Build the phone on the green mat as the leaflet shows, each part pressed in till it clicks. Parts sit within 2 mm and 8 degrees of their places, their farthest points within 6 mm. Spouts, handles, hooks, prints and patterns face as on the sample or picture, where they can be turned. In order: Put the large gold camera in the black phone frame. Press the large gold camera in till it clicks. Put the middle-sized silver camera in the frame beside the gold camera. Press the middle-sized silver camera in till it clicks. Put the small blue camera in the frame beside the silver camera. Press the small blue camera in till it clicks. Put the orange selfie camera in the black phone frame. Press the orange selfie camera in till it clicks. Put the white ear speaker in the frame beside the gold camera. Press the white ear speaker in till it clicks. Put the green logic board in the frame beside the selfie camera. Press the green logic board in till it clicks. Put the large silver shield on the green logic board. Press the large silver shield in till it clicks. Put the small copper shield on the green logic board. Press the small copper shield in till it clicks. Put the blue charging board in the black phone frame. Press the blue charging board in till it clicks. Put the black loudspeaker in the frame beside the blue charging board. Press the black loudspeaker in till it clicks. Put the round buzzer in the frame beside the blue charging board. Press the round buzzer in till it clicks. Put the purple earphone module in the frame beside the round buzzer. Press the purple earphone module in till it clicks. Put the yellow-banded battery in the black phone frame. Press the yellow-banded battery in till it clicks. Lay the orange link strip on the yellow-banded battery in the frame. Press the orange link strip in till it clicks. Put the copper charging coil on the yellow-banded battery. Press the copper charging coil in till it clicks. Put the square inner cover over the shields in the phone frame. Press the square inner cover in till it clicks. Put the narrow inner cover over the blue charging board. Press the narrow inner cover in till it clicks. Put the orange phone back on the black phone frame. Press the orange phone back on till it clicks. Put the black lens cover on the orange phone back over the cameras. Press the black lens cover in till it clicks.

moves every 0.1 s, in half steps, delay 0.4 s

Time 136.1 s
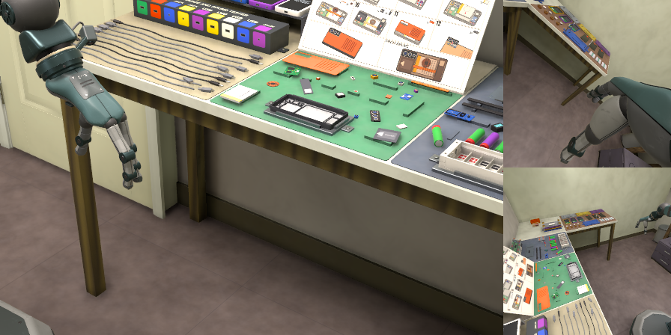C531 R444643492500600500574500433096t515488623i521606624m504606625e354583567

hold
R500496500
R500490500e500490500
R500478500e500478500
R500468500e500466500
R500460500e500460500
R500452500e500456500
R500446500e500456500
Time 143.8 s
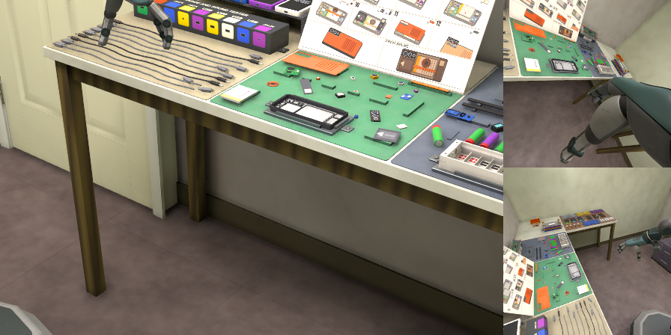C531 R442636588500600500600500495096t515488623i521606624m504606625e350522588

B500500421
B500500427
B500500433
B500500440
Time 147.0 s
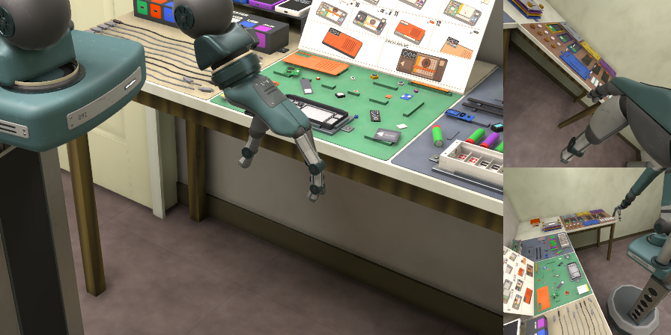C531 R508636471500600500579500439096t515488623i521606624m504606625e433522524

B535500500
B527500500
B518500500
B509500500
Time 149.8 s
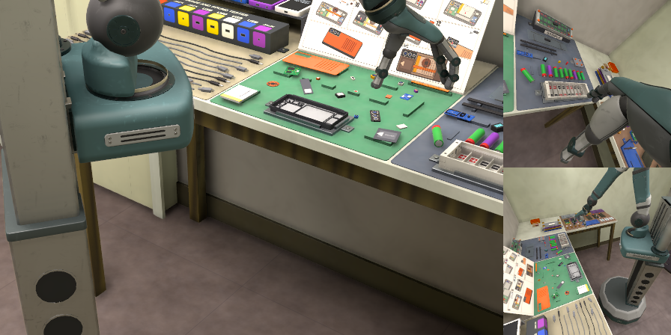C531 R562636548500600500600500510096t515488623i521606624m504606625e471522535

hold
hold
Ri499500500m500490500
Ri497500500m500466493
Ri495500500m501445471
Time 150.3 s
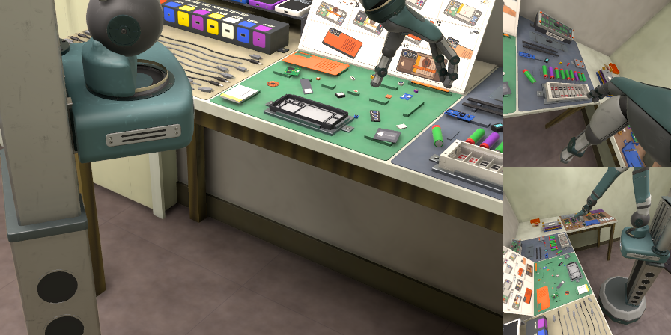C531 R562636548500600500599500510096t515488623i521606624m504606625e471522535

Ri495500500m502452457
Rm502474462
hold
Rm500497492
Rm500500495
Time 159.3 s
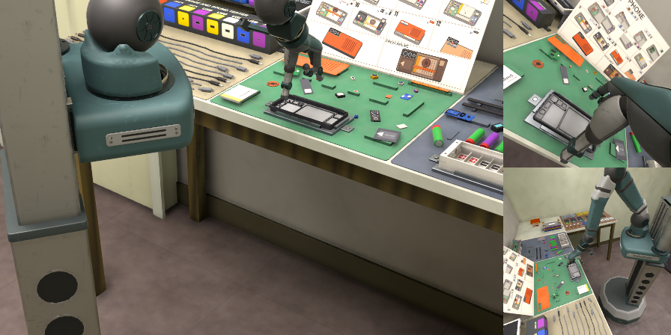C531 R522673622500600500567500575072t515488623i515605624m506544574e484538574

R538500534509514505500t500510494i501488485
R539500536509514505500t500512487i501490488
R539500536509514505500t500511484i501491494
R541498536509514505500t501511488i501491499
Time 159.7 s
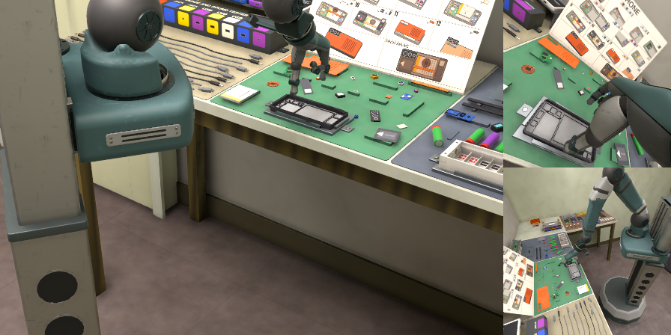C531 R527673627498600504571499570051t515499624i515587622m506544574e486540575

R540500534509514505500t501512494i501495500
R538500534509514505500t501510498i501495500
R538500534509514505500t500503499
R539500536511514504500
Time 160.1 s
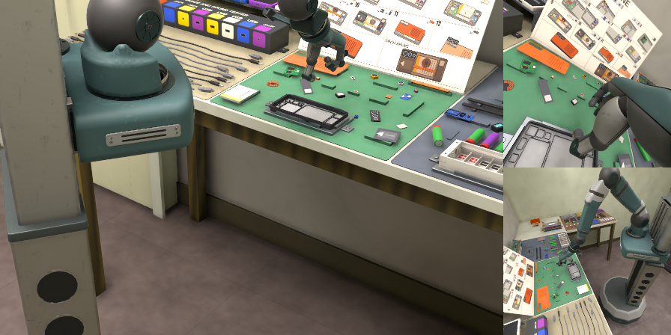C531 R535673635495599510578498563029t516514610i516573608m506544574e489544577

R539500536511512504500t500499500
R539500536509512505500t501503500
R538500534509512505500t501504500
R538500534511512504500t500501499i500498499
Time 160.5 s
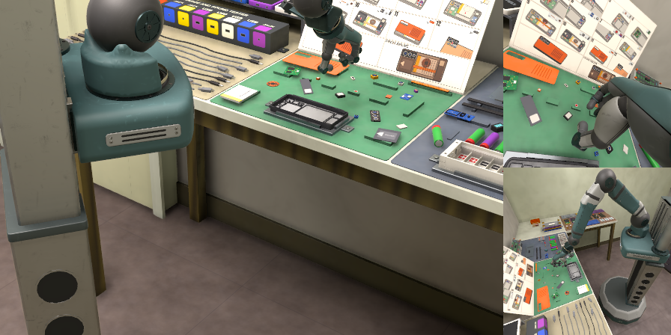C531 R543673642492598517584497554017t517524607i518567608m506544574e492548580

R538500534511512504500t500502500i499500500
R539500536509512505500t500501499i500498499
R541502536509512505500t500504499i500496499m500500497
R540504534509512505500t500501500i500501500m500500501
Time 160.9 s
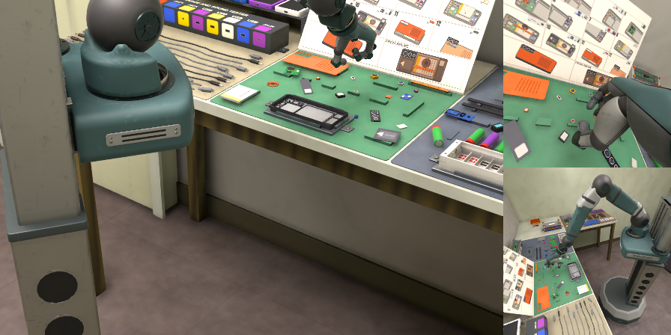C531 R551673650491597524588497547014t517526606i518567608m506544574e495553582

R538510532509510505500t500500501m500500501
R536514532507510503500
R534524531507508503500
R531532527507508503500
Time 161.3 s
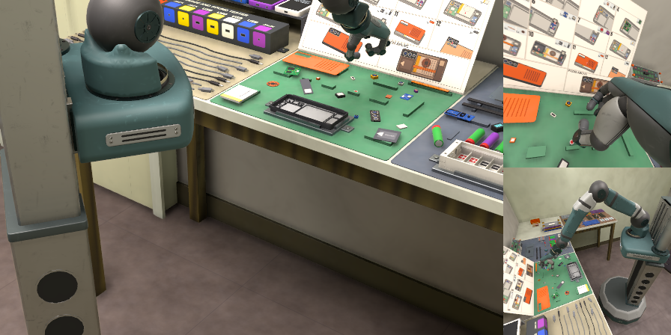C531 R559673658490594532592497538011t517528605i518564607m506544573e498559585

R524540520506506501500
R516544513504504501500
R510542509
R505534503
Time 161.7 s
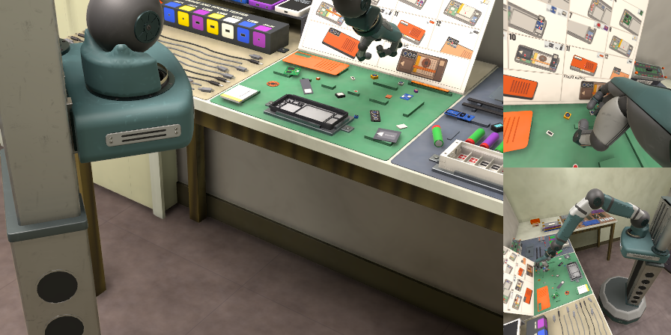C531 R567677665489592537595498532012t517528607i517567608m506543574e502567588

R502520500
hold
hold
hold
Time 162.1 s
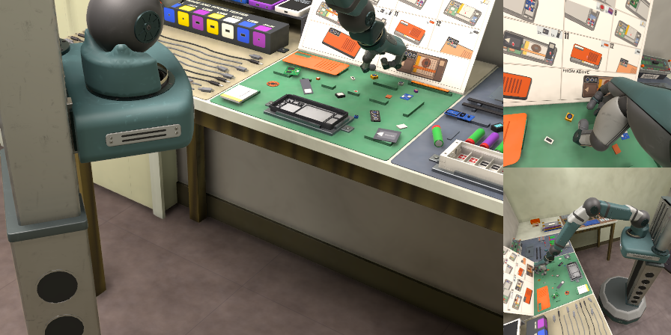C531 R570686668489591539595499530013t517528607i517567608m506543574e505577591

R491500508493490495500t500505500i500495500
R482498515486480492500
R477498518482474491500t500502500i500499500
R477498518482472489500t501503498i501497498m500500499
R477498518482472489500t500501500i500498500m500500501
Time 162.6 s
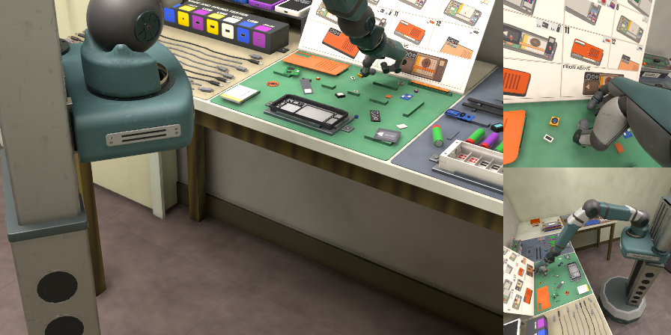C531 R570687668489591539595499530013t517528607i517567608m506543574e505579591

R478500516484476491500t500500499i500496499m500500499
R486500511491484495500t500499501i500500501m500500501
R493500505496494499500t500502499i500497499m500500499
Rt500500501i500501501m500500501
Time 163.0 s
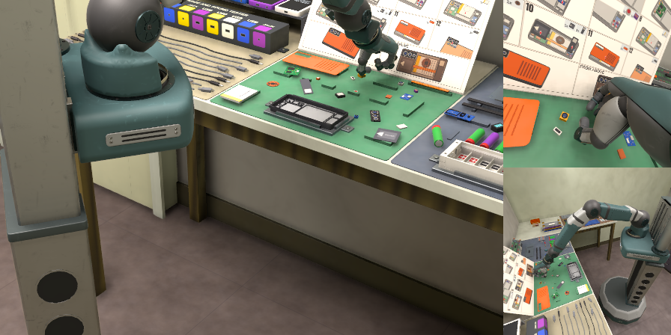C531 R566687671490596527589497546006t517532606i518563607m506543574e503579593

hold
R498502502
R490510514502500502500
R484520523
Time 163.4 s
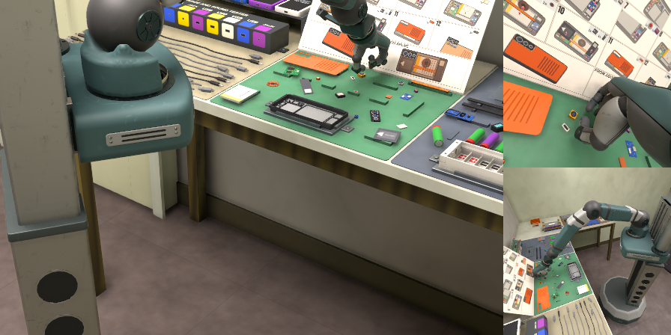C531 R563687673491598518583497556004t518533606i518561607m506543574e502579594

R487522518
R495518509502500500500
R498510500
hold
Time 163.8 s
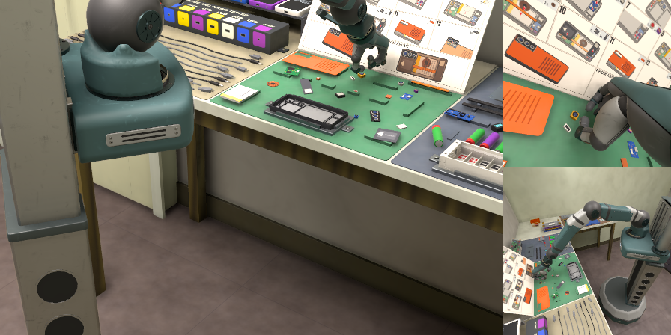C531 R562688674491598518583497556005t518533607i518562608m506543575e502580595

hold
R500500500
Rt500505500i500495500
hold
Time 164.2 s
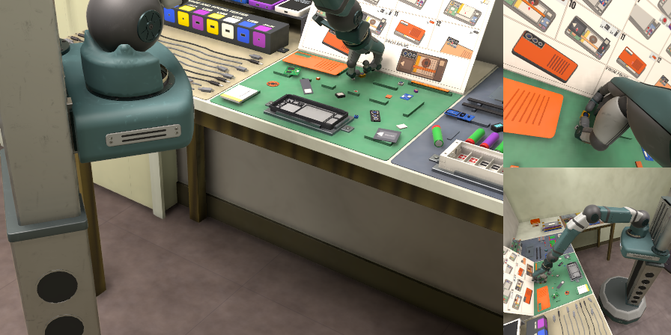C531 R561692676490598519583497556005t518533607i518562608m506543575e501584596

Ri501495500
Rt500499499i500498499
Rt501501497i501496497m500500498
Rt501502497m500500497
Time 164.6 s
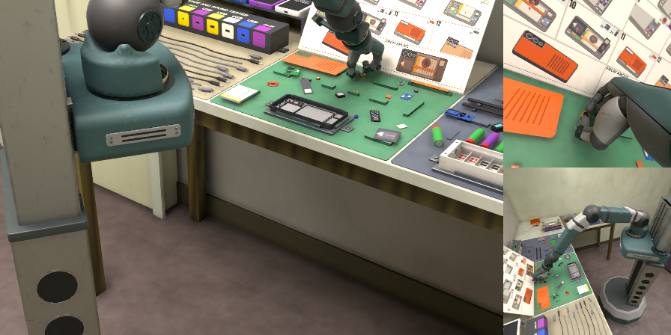C531 R560692676490598520583497556002t518535607i518560608m506543575e501584596

Rt501504498i501496498m500500497
Rm500500497
Rm500500497
Rt500504498m500500497
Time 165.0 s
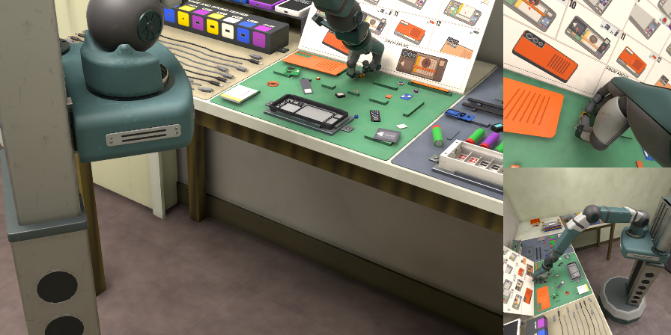C531 R560692676490598519583497556002t518534606i518558608m506543573e501584596

Rm500500497
R500500500498498500500
R500500500493490495500t500503499m500500497
R500500502490482490500m500501498
R500500502488478488500i500497499
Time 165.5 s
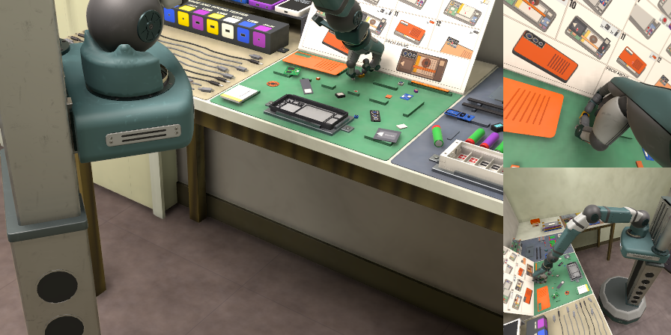C531 R560692676490598520583497556002t518534606i519558608m506543569e501584596

R498500502488478488500
R498500500487476486500m500500501
R500498500490478488500
R500494500492486491500
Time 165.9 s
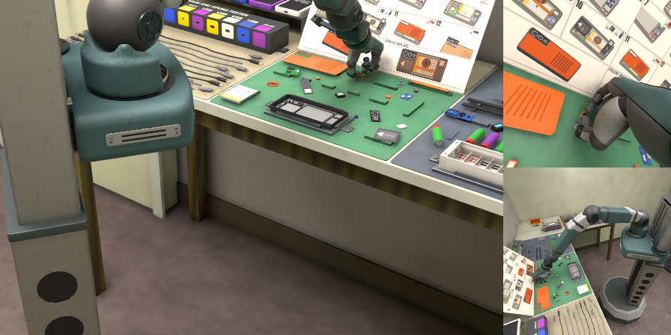C531 R561692676493599515579497562002t518534607i519558608m506544566e501584597

R500488500
R497478494
R494472491
R495480493
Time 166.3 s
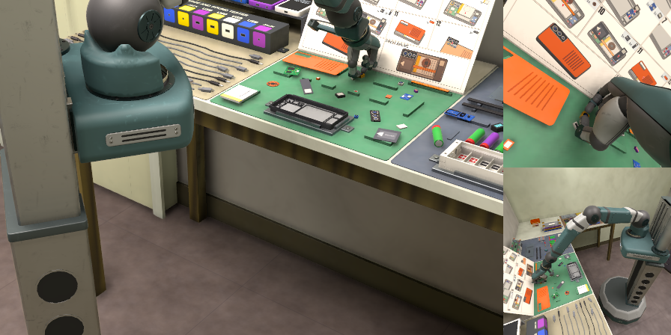C531 R561692676500600505567496574003t518534607i518558608m506544566e501584597

hold
hold
Rm500500501
R495498495i501497498
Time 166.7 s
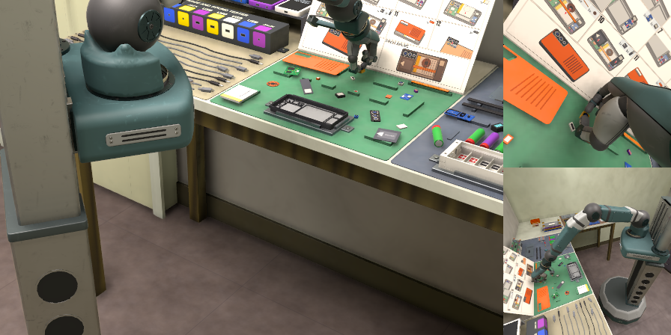C531 R560688675502600504565496576002t518534607i518558608m506544566e500581596

R476494478502498498500t500504498i501496498m500500499
R452490459
R433492442503496495500
R423496432503494493500m500500499
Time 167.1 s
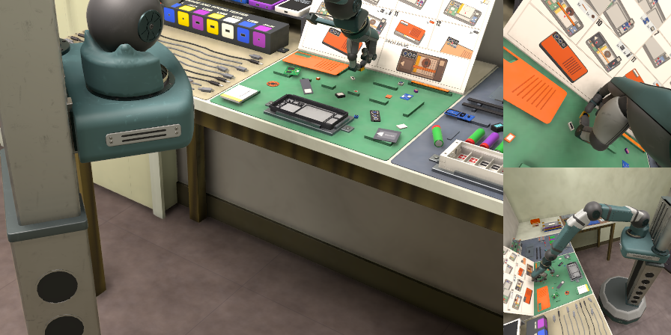C531 R560687675501600504565496576002t518534607i518558608m506544566e500580596

R419500429503494493500
R419500431503494495500
R419500431503492495500
R419500431503492493500
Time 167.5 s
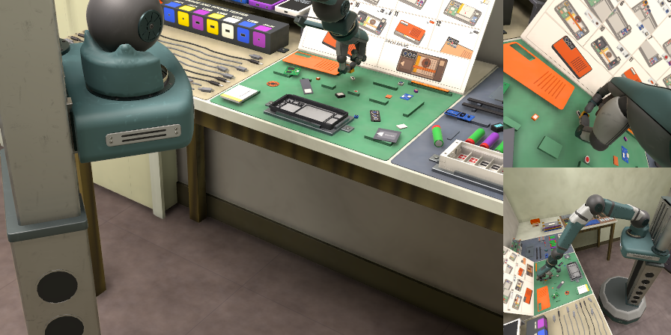C531 R551686668504600506564493577002t518534607i519558608m506544566e497570594

R419500429503492493500
R421502432503492495500
R436506448504494497500
R458510467502496498500
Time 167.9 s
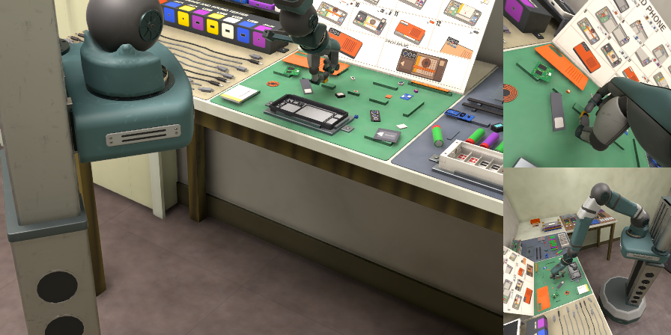C531 R535686653508599509559488579002t518534607i519558608m506544565e492559591

R479510483
hold
hold
hold
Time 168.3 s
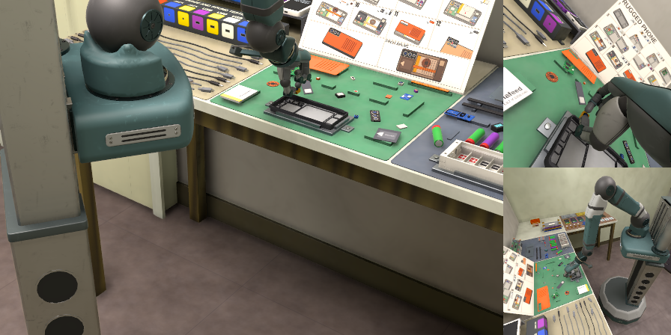C531 R519686640512598513555483582002t518534607i519558608m506544565e488554589

hold
R500504500503504504500
R500508500503508506500
R502508500503506506500
hold
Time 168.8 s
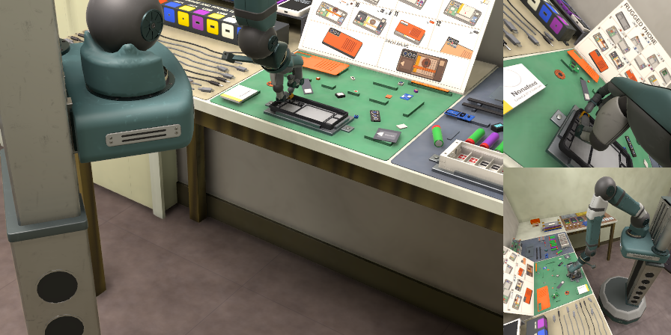C531 R517687638512598513554483583002t518534607i519558608m506544565e487554590

R500502500
hold
R500502500
hold
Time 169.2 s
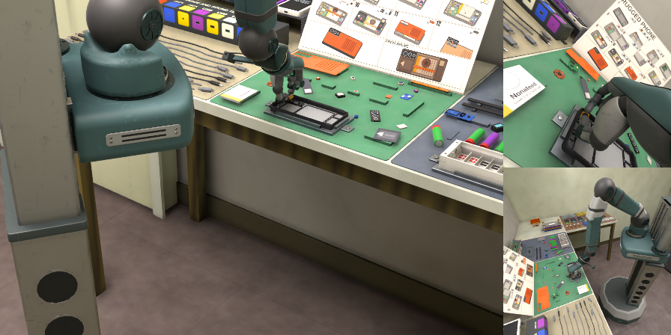C531 R517688638509599514557483580002t518534606i519558608m506544565e488555590

Rt500503499i501497498
Rt500501500i500499500
Rt500499500i500501500
Rt500497500i499503500
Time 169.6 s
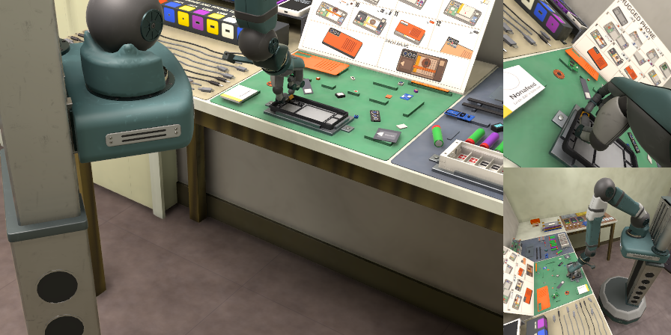C531 R517688638509599514557483580002t518534606i519559608m506544565e488555590

hold
Rt500499500i500503500m500500503
Rm500500506
R500494500m500500506
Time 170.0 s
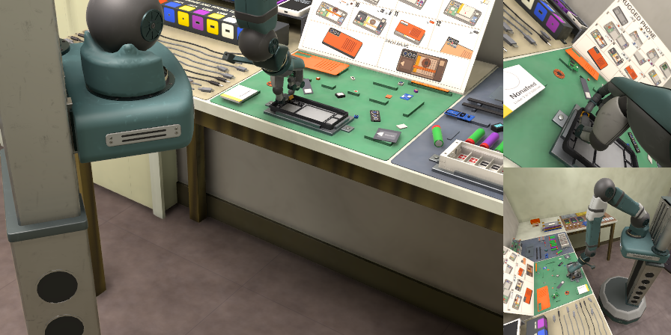C531 R517689638509599514557483580003t518534606i519559609m506544565e488555591

R500486500i500500499m500500505
R500476500m500500504
R502470502t499494500i499505499
R505472507t499492502i499507500
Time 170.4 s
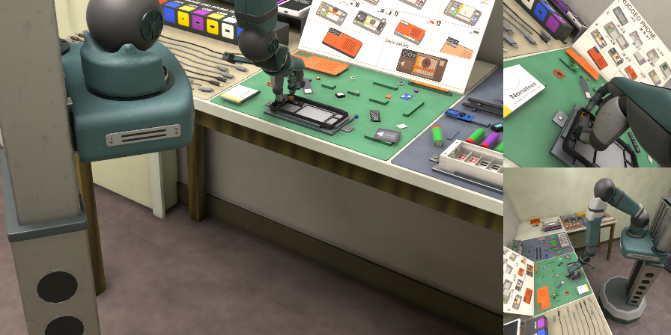C531 R517689638509599514557483580006t518532606i518562608m506544568e488555591

R508474511t499494500i499505500
R513480516502500500500t498491500i498510500
R516484520t499495499i499505500
R518492521502502500500t497488506i498512506
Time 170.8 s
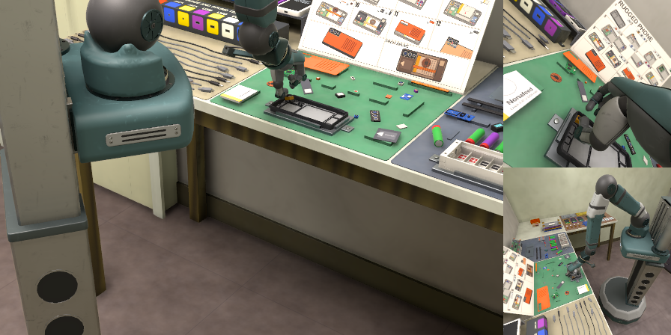C531 R517684638509599514557483580008t518531606i518563607m506544574e487552588

R518496523504504501500t499495501i499505500
R520498523506504501500t500492508i499512512
R518500521506504499500t501490513i500509514
R513500514t501489514
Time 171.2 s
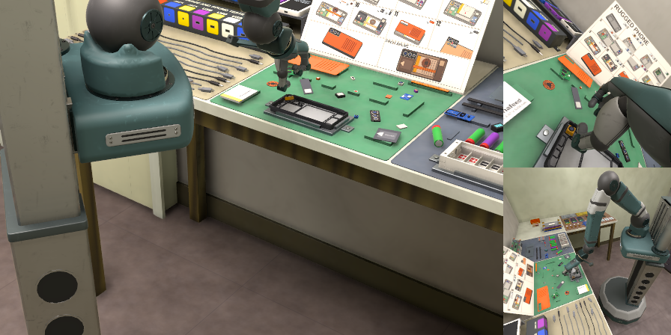C531 R519680641510598515557482580023t516521607i516574608m506544574e486549587

Ri500504505
R500498500500500500500i500503501
Rt499498500
R500500500
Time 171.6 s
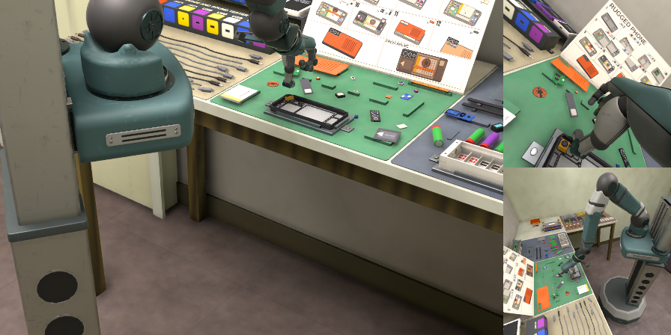C531 R523679646510598518559480578040t516511617i515587621m506544574e487551588

R500504498
R499506496
R499508496
R500508498
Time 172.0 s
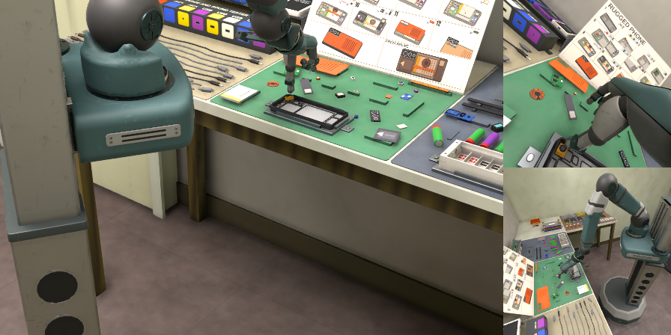C531 R524679647510598519560479578049t516503625i515592625m506544574e487551588

R502508500
R500506500
R500504500
hold
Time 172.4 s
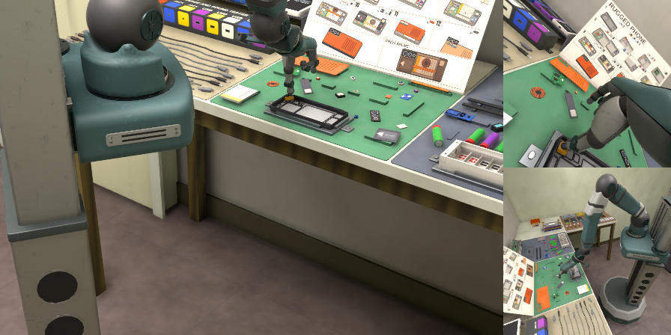C531 R524680646510598519560479578051t515502624i515592625m506544574e487552588

hold
R500504502
R499502504
R498498502t500498501
R500490500t501498501
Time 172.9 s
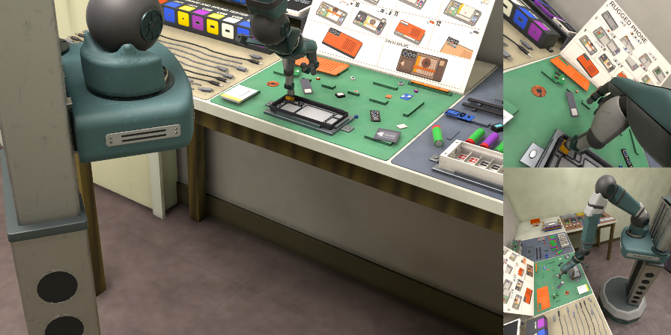C531 R524681647510598518560479578050t515503624i515592625m506544574e487553589

R500488500
R502490498t500501500
R502494498
hold
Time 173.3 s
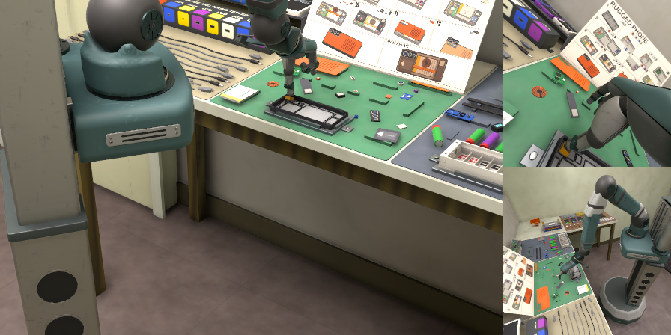C531 R523681647510598518560480578052t515501625i515592625m506544574e487553589

R500500500
hold
hold
R500508500
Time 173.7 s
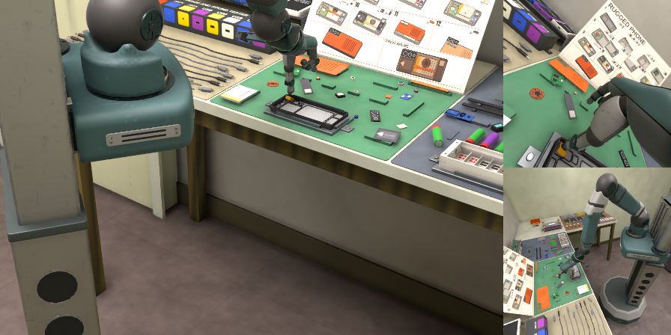C531 R524679647510598519560479578051t515502625i515592625m506544574e487551588

R498516500
R498520500
R500520500
R500520498
R500526498
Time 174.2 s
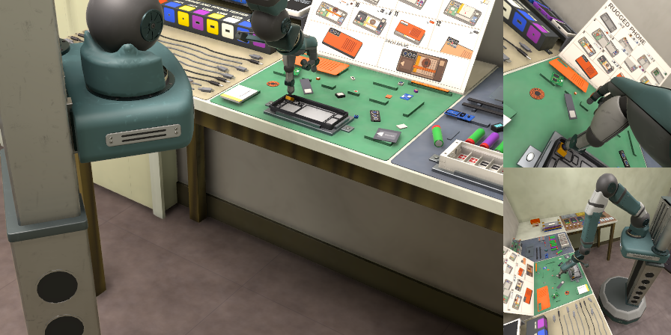C531 R524680647510598519560479578051t515502625i515592625m506544574e487552588

R500526498
R500526498
Rt501500500
Rt501499500
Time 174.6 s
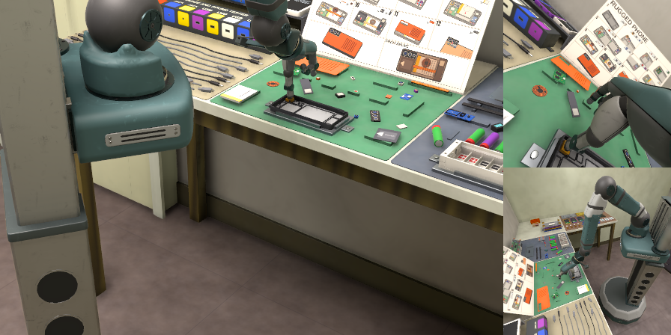C531 R524682647510598518560479578051t515502625i515592625m506544574e488554590

R502522498
R502504498
R506486499503500495500t501501499i500496497
R532478509497498494500t501505493i500494494
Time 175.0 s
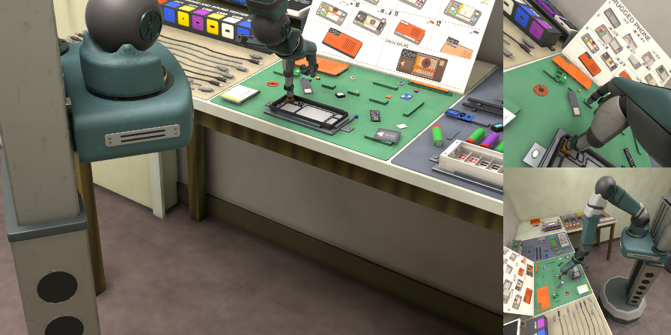C531 R523683647508598517560482578050t514503624i515592625m506544574e488554589

R561476514486494492500t500506493i500494493
R587484522476490492500t500504493i500496492
R600490528470488493500t500502496i500499499
R604492527471486495500t500505498i500496500m500500499
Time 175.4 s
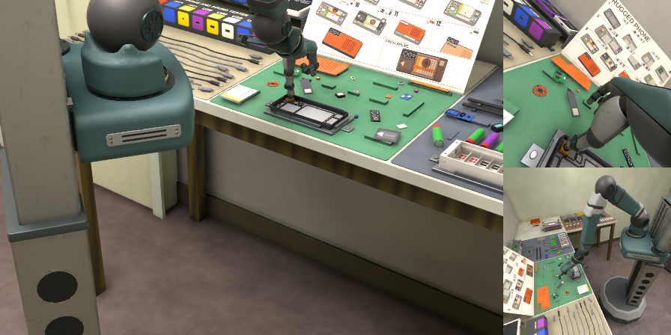C531 R524681647509598517559481578048t515504624i515589624m506544574e487553589

R604492527471484495500t500501498i500500499m500499500
R604492527471482497500t500503499i501497498
R604492527473482496500t500505499i501495498m500500497
R604496527475482498500t500507499i501493499m500500497
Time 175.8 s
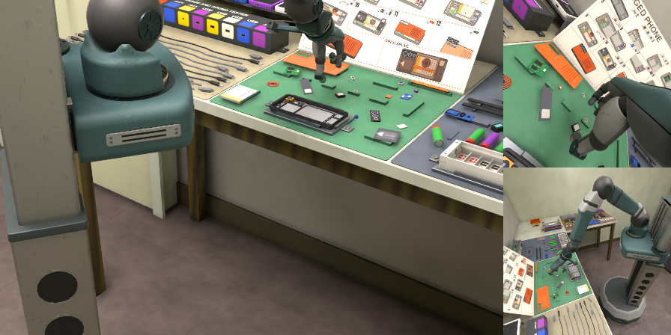C531 R542678651513599500553493585039t515510616i515584617m506544574e491554587

R600504526478482500500t499497499i499503499m500500501
R579528521484486501500t500495499m500500503
R555546513490492500500
R527536505
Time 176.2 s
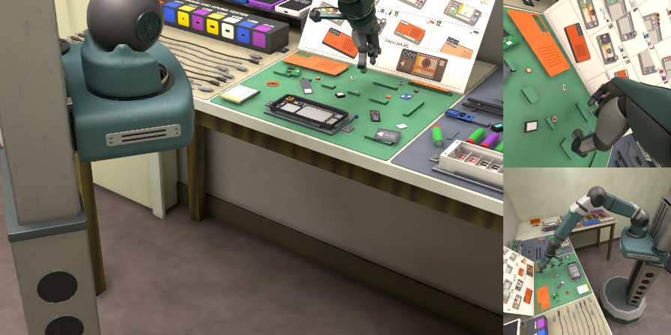C531 R564677656516597482541510590031t515515614i516578615m506543572e499564588

Rt500499500
hold
R500498502
hold
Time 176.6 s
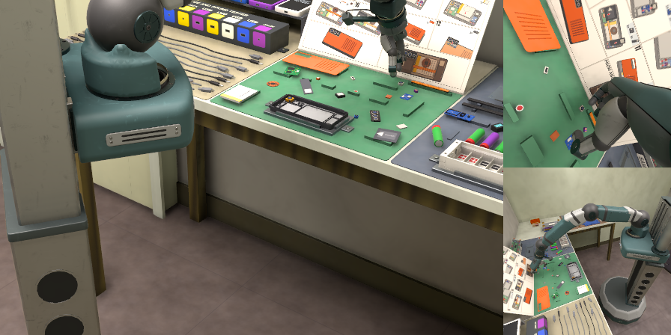C531 R579683659517594472534522592037t515511613i515583614m506543574e507584591

hold
hold
hold
hold
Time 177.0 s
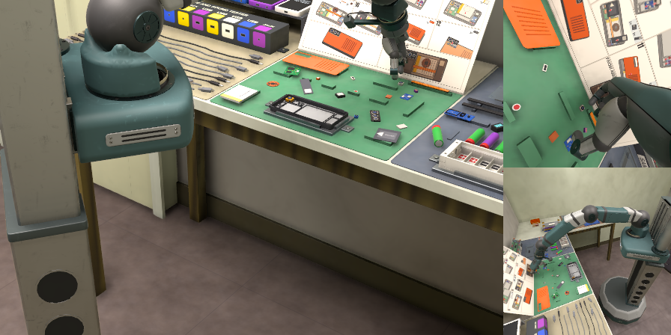C531 R579684659517595472534521592037t515511613i515583614m506543574e508586592

hold
R500498500
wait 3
R502518502500498500500
R502534502
R502536500
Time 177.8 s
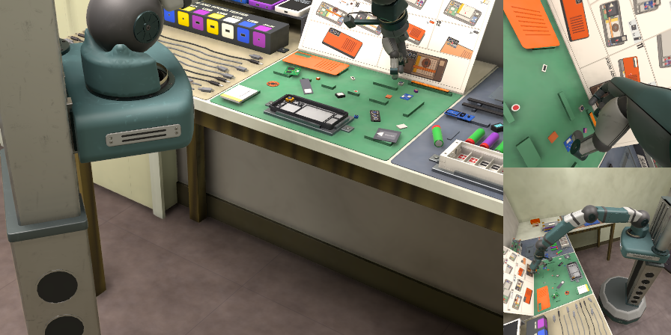C531 R579684660517595472534521592037t515511613i515583614m506543574e508586592

R502520500
R500508500
hold
R500502500500500500500
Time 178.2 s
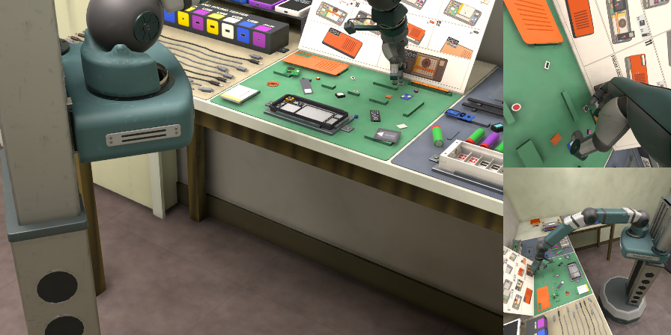C531 R579688660517594472533521592037t515511613i515583614m506543574e508590592

hold
R500500498
R500492498i501501500
R502482500500498498500
R502488500
R500502500
